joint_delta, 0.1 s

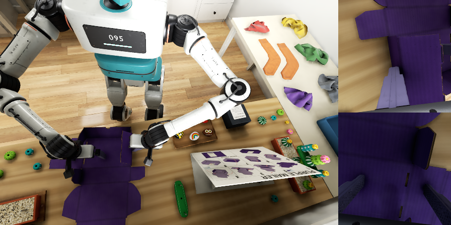R joints 74 29 -90 83 77 -81 48, 503 -143 15, 0 0 -100, 12 -99 0, 128. L joints 87 40 -105 102 -86 52 -115, 456 74 63, 5 -40 -92, 9 -91 40, 0. Torso joints 317. Base. Camera 589 163 819, -41 8 -91, -5 99 11

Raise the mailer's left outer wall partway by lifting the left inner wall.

R487495493488495513497501 L497491501484507503493500 T499 B500500500
